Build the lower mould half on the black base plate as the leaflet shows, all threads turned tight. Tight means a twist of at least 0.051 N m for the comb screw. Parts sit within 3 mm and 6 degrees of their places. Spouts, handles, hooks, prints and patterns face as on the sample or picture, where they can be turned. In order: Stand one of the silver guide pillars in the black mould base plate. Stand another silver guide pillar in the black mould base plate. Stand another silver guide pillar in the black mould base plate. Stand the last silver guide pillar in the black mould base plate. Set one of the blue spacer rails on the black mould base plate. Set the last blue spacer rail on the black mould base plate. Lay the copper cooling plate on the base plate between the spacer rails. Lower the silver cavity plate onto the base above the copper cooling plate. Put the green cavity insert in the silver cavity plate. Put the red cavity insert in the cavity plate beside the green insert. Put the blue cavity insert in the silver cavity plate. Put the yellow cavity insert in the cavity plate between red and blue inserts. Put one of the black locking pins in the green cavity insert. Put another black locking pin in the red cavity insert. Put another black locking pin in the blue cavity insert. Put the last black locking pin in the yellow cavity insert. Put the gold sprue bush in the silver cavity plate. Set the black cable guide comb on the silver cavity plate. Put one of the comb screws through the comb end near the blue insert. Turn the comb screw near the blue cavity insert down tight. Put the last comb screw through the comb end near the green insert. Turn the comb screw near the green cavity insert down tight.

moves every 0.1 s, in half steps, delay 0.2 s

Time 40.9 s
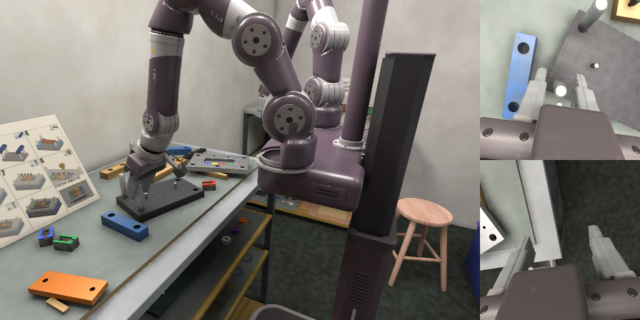C521 R523572559474596513545500589070e555464510 L430595422461590521549501587034e471478408

L466468517492496503500
L460480522490496501500
L459486524489496503500
L459486527492498503512
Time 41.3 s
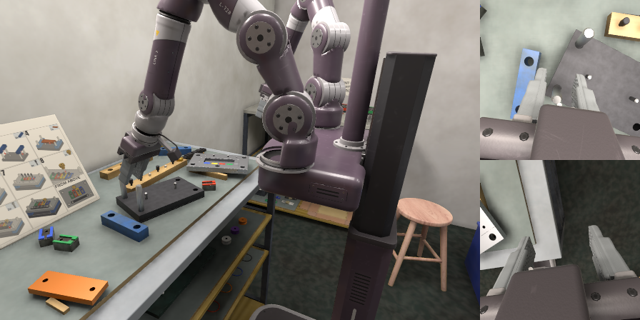C521 R524572559474596513545500589070e555464510 L424587425459590515547506588034e477473410

Re500498500 L452484542494498500500e504528521
L433484566497498494500e480530534
L430488589503498492500
L439496606506498494500
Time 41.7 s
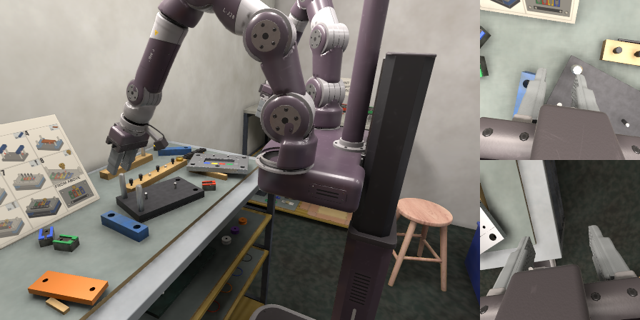C521 R524573559474596513545500589070e555464510 L413585433459591509545511588034e478477415

L459504614507498499500
L478506620510498504500
L491508622508498509500
L495512623508498509500
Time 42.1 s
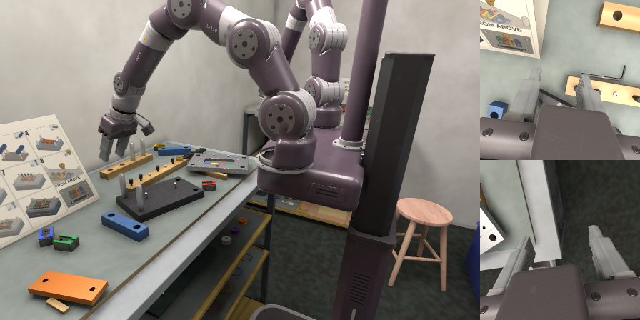C521 R523573559474596513545500589070e555464511 L401584457463592512544506590046e471485426

L494514624510498510500
L492514623508498509500
L494512622510498507500
L494512616510498507500
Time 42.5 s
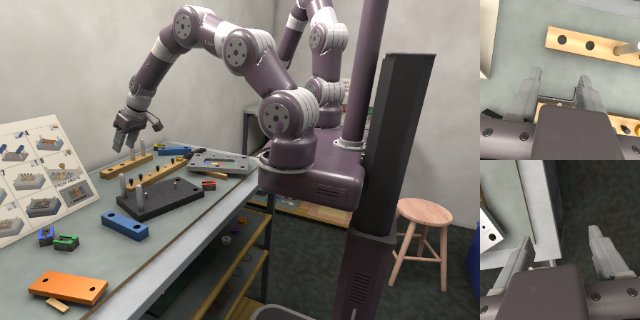C521 R524573559474596513545500589070e555464511 L399587484457589515542504591046e470495440

L495510595508500509500
L498508566507500507500
L500502537
L499500513
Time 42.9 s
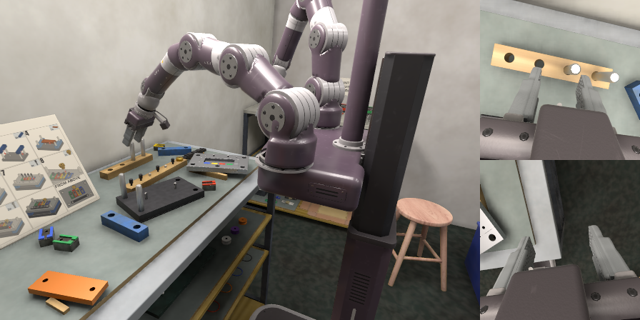C521 R523573559474596513545500589070e555464511 L398590507453586519540502591046e470508453

hold
hold
L500500497
L490516501
L482534504501500501482
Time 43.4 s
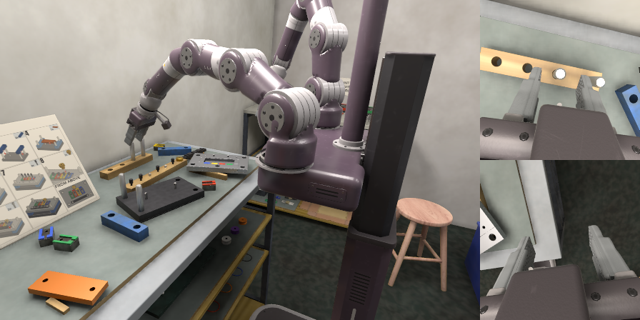C521 R524573559474596513545500589070e555464511 L397590511452586520540501592046e470512455

L482538504
L486530503
L494516500
L500504497
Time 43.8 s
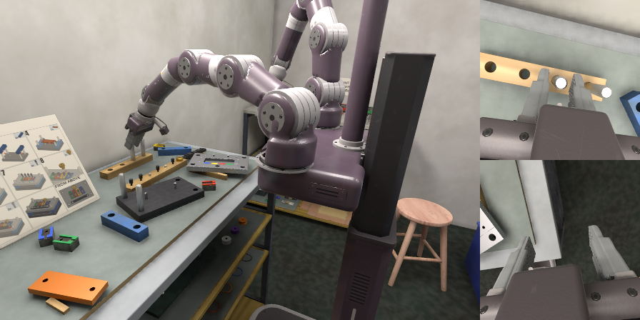C521 R523573559474596513545500589070e555464511 L394596512452585520540501592028e468519456

hold
L500498497500500500480
hold
hold
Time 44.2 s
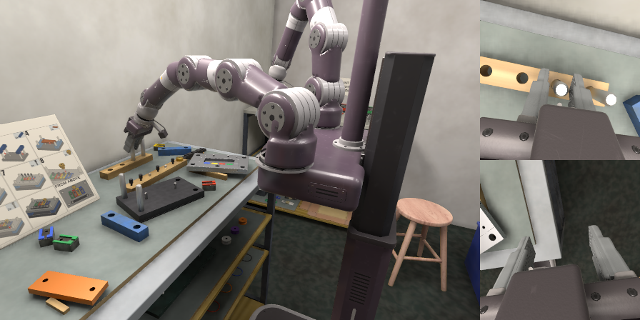C521 R524573559474596513545500589070e555464511 L393599512452585521540500592028e467522456

hold
hold
hold
L503478497
L503458497
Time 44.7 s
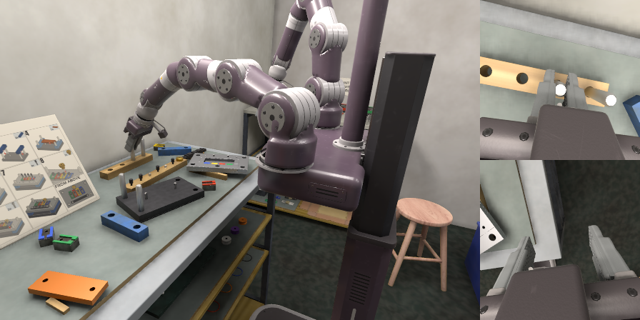C521 R524573559474596513545500589070e555464511 L393599512452585521540500592015e467522457

L503444497
L509444492
L526462477
L548486458
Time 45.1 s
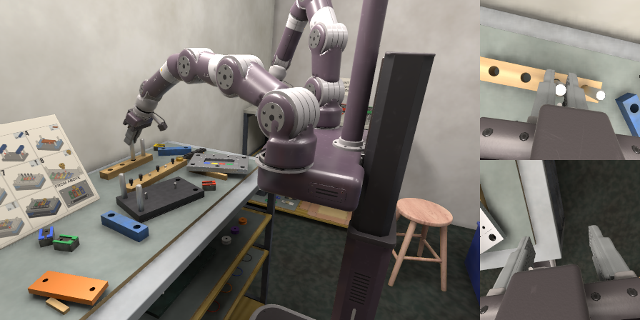C521 R523573559474596513545500589070e555464511 L394590512452585521540501592015e468517456

L572498439500502500500
L589502425
L598504420
L598506420
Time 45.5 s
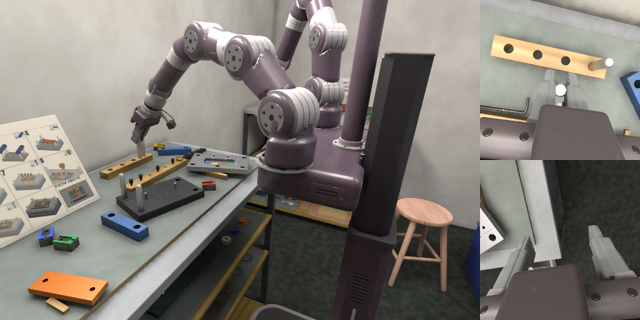C521 R523573559474596513545500589070e555464511 L406587503451585522541500591015e474502451

L598506420497502497500
L598508420
L599514418
L588508427500500497500
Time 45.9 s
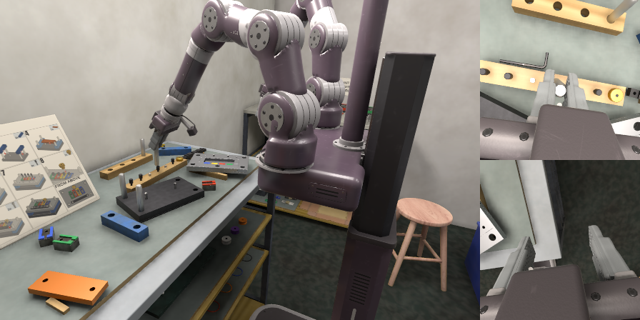C521 R524573559474596513545500589070e555464511 L426588486451585522542500591015e487490440

L568506444
L544504462
L521502482499500499500
hold
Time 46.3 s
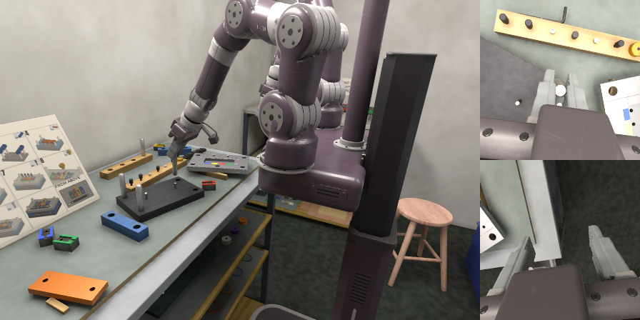C521 R524573559474596513545500589070e555464511 L444590473452585522542500591015e501489427

hold
L500498497
L500500497
L500508497499500499500
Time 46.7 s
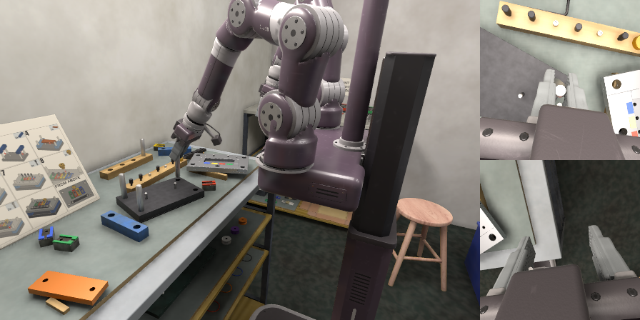C521 R523573559474596513545500589070e555464511 L445590472453585522542500591015e502488425

L497516497497500497500
L497522497
L499526499
L501528496
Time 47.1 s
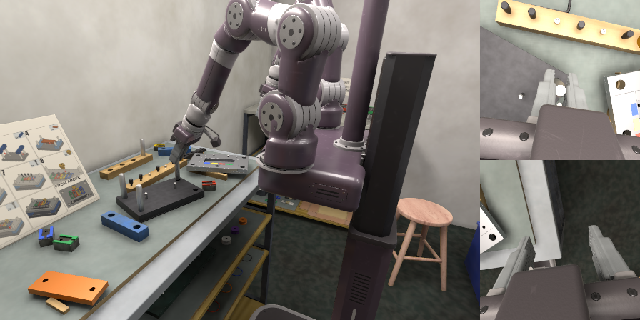C521 R524573559474596513545500589070e555464511 L444593471454586521543501590015e501489426

L501538496
L500546494
L500550494e487530513
Re501502496 L500542494497500494500
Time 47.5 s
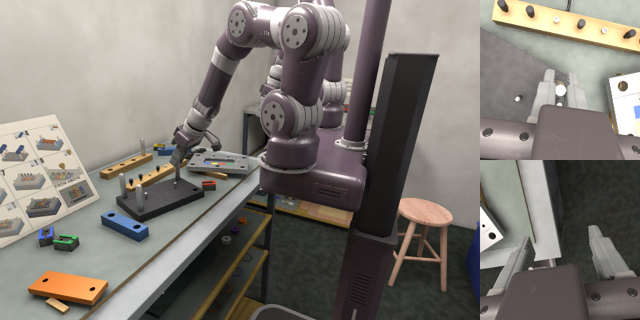C521 R524572559473595513545500589070e555464511 L445595472452585522542501591015e501493426

hold
hold
hold
L500516494
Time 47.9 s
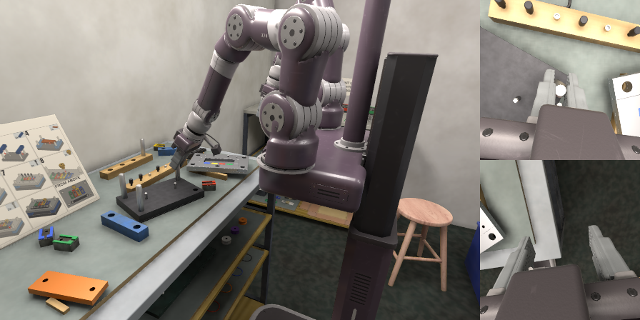C521 R524573559473595513545500589070e555464511 L445598472453585522542501591015e500495427

L500504494497500497519
L500502494
hold
L501498496500500497500
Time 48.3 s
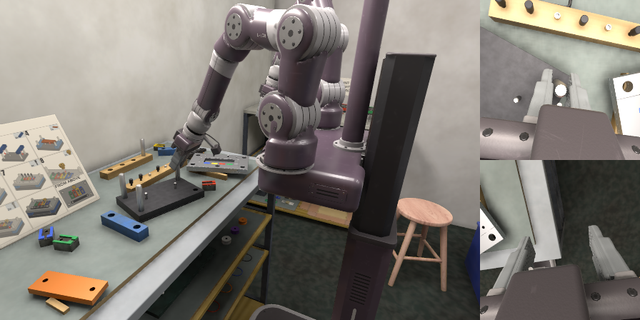C521 R524573559474596513545500589070e555464511 L444598472453586521543501591034e500494427

hold
L501498499
hold
hold
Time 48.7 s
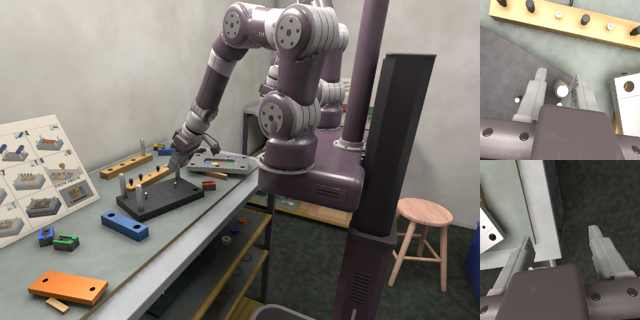C521 R524573559474596513545500589070e555464510 L444598471454587521542501591034e499494428

L501480499
L500462500
L494454506500502500500
L487456516500504500500
L469462539500508500500
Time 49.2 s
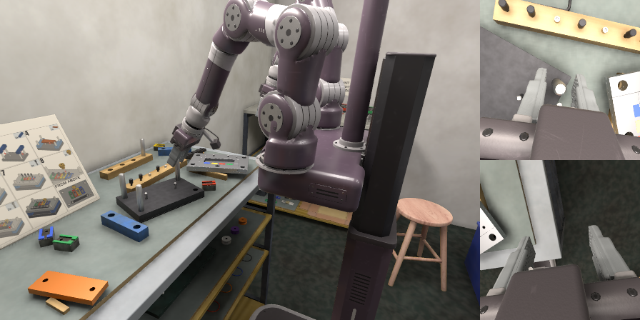C521 R524573559474596513545500589070e555464511 L444593472455587521543501590034e500490427

L449468562501512501512
L435476579500514503500
L430482586500516503500
L428488589501518501500
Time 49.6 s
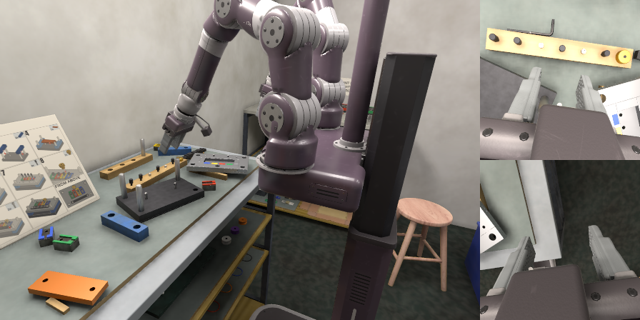C521 R524573559474596513545500589070e555464510 L436585482456586524549501587046e494483433

L425494589503518503500
L426502587503518503500
L428508586503518503500
L432516585503518503500
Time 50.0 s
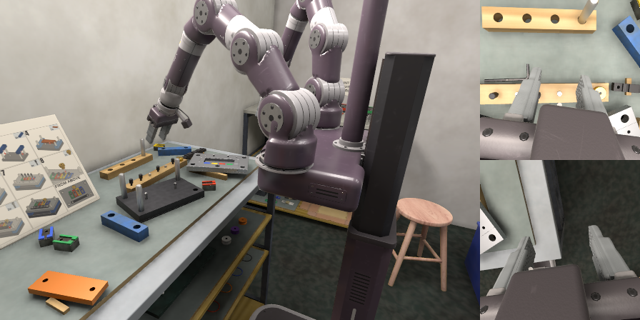C521 R523573559474596513545500589070e555464510 L420584502459586529560501580046e481487446

L437520576503516503500
L455518556503512503500
L473512535503508503500
L487504516
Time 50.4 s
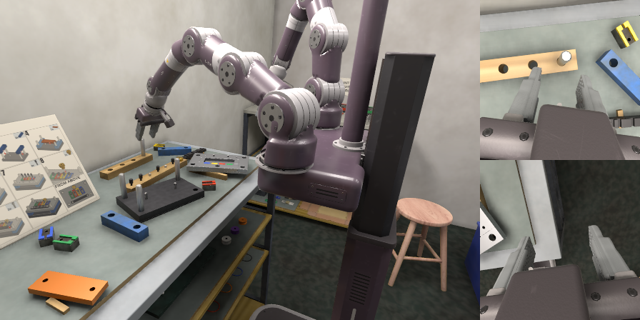C521 R523573559474596513545500589070e555464510 L406589519463586534569501572046e472505455

hold
hold
hold
L493518507503500500500
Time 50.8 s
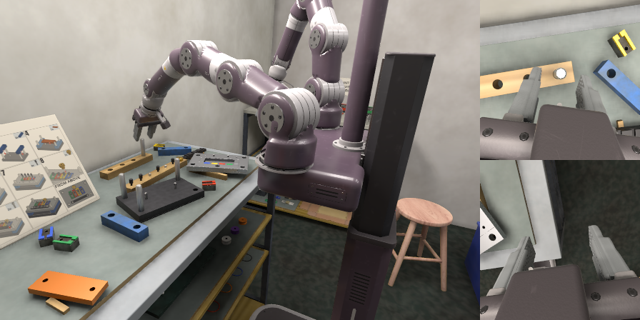C521 R524573559474596513545500589070e555464510 L403590522463586536571501570046e470512457

L486536514503500500482
L486538514
L491530508
L497516503
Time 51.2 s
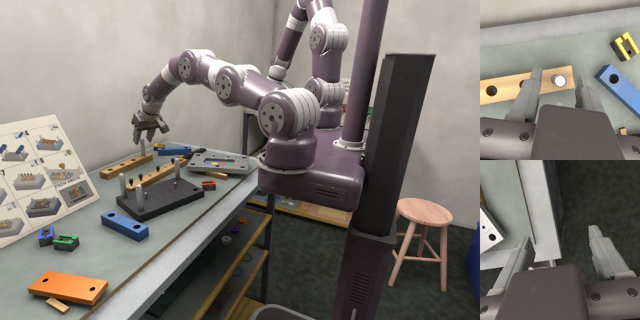C521 R524573559474596513545500589070e555464510 L401595525463585537571500570030e468518458

L500504497
hold
L500498497500500500480
hold
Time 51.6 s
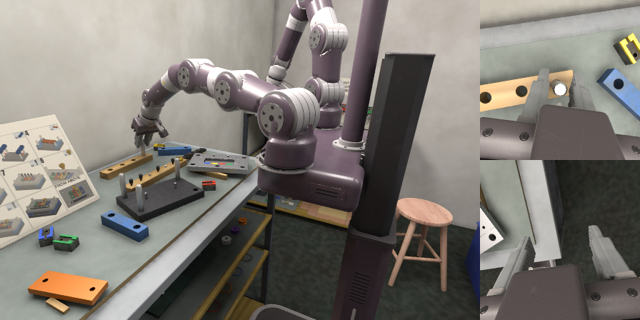C521 R524573559474596513545500589070e555464510 L400599526463585537571501570028e468524459

hold
hold
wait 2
L503478497
L503456497
